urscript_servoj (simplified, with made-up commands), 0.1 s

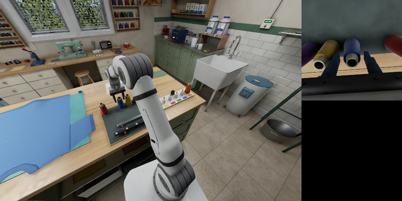R joints -15 34 86 0 60 4, 633 152 1000, 0 0 -100, -18 98 0, 55. Torso joints 495. Base. Camera 2 122 1531, 69 -25 -68, -34 -94 0
servoj([-0.2573, 0.5903, 1.5044, 0.0047, 1.0504, 0.0707])
rq_move(127)
set_torso([0.495])
set_base([0.000, 0.000, 0.0000])

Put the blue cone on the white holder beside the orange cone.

servoj([-0.2587, 0.5906, 1.5118, 0.0046, 1.0414, 0.0717])
